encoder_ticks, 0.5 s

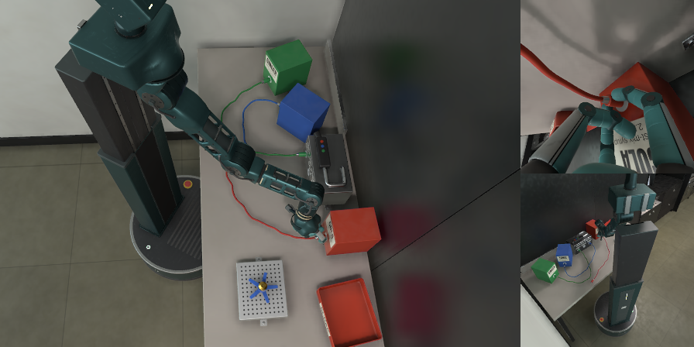R joints -7 32 50 -23 -86 -23, 620 12 907, 54 1 -84, 65 62 43, 24, tips 0 29 106, 14 8 149, -13 8 149. Torso joints 835. Base. Camera 537 -509 2377, -13 40 -91, 89 44 7
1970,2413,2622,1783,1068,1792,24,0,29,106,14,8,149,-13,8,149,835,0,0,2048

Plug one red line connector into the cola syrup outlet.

1947,2591,2263,1772,1231,1885,9,0,29,106,-2,-1,139,2,-2,140,834,0,0,2047
